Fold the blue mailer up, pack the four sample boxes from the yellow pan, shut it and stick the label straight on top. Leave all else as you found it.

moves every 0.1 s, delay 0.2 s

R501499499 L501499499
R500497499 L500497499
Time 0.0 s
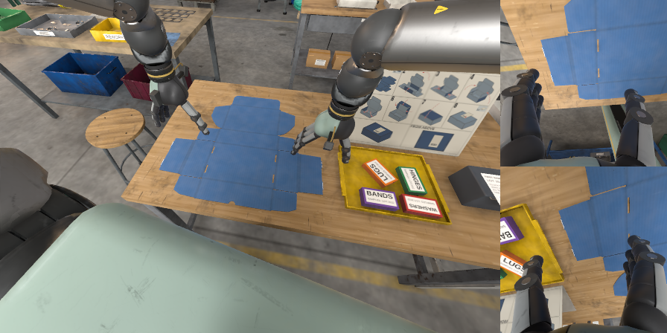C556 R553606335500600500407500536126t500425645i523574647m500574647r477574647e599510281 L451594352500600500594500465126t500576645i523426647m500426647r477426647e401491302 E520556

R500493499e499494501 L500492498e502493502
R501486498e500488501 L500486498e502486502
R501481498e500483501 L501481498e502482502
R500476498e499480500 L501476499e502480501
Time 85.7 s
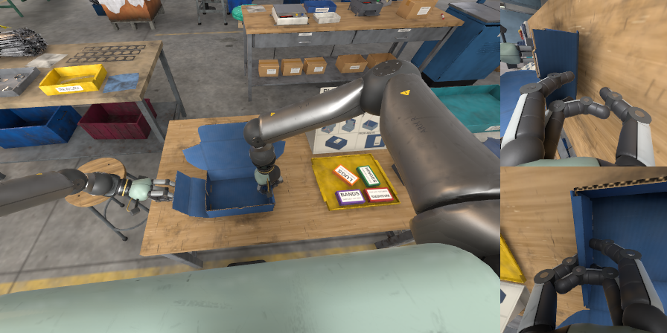C556 R521662337520598504403520489000t500493643i523517647m500478595r477516646e567552330 L431659328582556509444583495000t500535645i523477646m500523603r477477647e362563264 E494556

L531489504499500504500e504495512
L532491504500500505500r500499500e505496513
L533493504500500506500
L533495504499500508500i500500501r500498500
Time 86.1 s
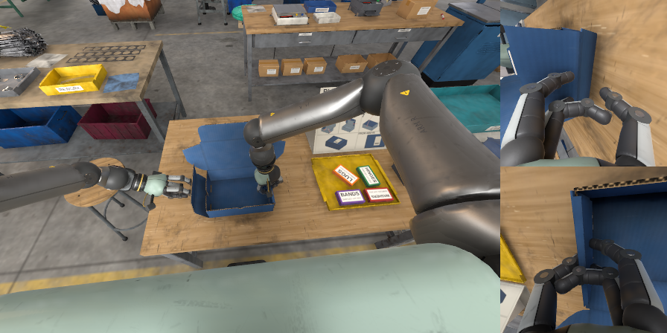C556 R521662337520598503403520489000t500493643i523517647m500478595r477516646e567552330 L444655329579561509439579494000t500535645i523477646m500522597r477478646e363561268 E494556

L531499504498500512500r500498500
L526502504498500515500r500497501
L517506502498500518500i500494503r500499501
L506510501498500519500i500493503r500501500
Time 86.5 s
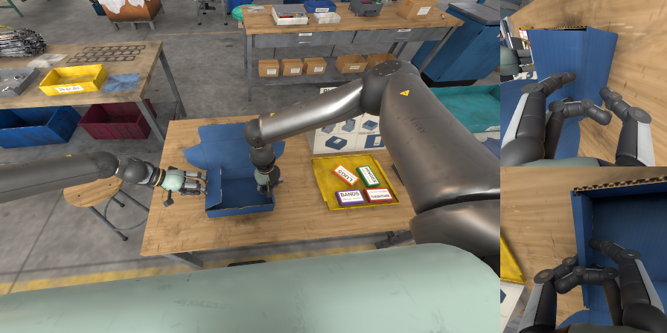C556 R521662337520598503403521489000t500493643i523517647m500478595r477516646e567552330 L457654331569572508429570492000t500535645i523480646m500521597r477476646e368560278 E494556

L500511500498500519500e519490527
L498511500498500520500i500499500r500502499e523488530
L498509500498500520500i500504497r500504499
L499507500498500520500i500505497r500506499
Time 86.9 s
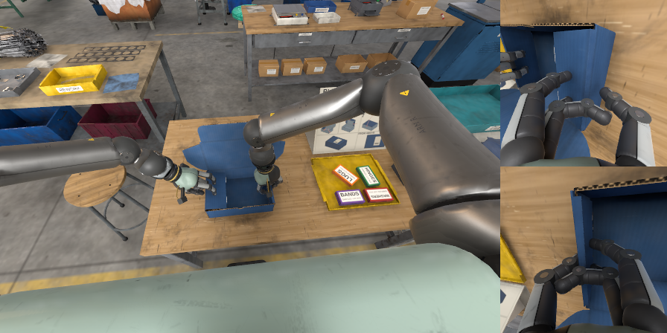C556 R521663337520598503403520489000t500493643i523517647m500478595r477516646e567552330 L460658331547588506413548491000t500535645i523472649m500521597r477475647e376556289 E494556

L498505500497500519500i500507497r500507500
L496506500497500520500i500510496r500508500
L494507500497500520500i500512496r500509500
L493507499497500519500
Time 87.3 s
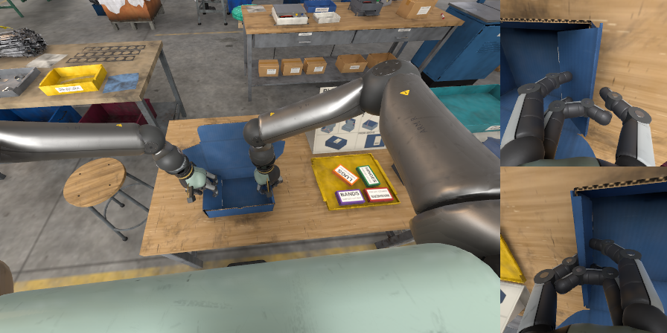C556 R520662337520598504403520489000t500493643i523517647m500478595r477516646e566552330 L459659331522598503403522490000t500535645i523474646m500521597r477475647e389551302 E494556

L494504499498499513500i500501502r500501499
Li500500503m500500502r500500498
L494503499m500500503r500499497
Li500501502m500500504r500501497
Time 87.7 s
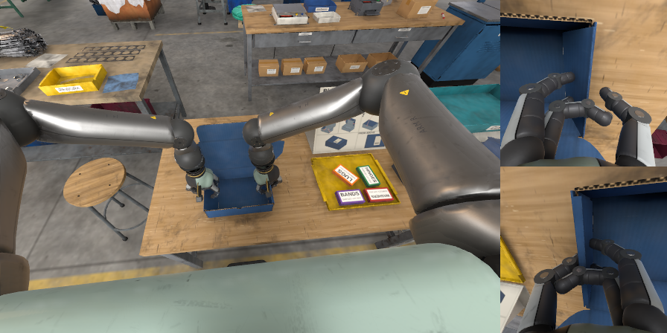C556 R520662337520598503403520489000t500493643i523517647m500478595r477516646e566552330 L458660331500600501401501489000t500535645i523477646m500522596r477477647e399550308 E494556

Li500503501m500500504r500502498
Lt500498500i500502499r500502500
Lt500481500i500500498r500500501
Lt500474495m500499501r500500502
